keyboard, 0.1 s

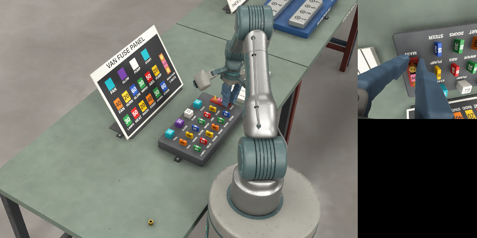R 199 1278 1519, -8 99 -6, -82 -10 -56, 20. Base. Camera 1346, 0 67 74, 100 0 0

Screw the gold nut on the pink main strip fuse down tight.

> d1 r1 q5 z9
